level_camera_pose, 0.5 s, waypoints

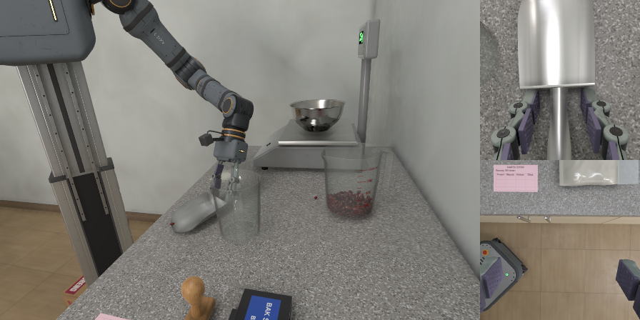R -451 62 168, 35 94 -7, -29 4 -96, 106. L -73 320 627, -25 88 -40, -74 9 67, 43. Camera 346, -3 34 94, 100 9 0
R387515292535594493471504404106 L482580407475588460426509567043

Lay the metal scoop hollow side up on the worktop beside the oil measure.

L483572409475588460426509566042
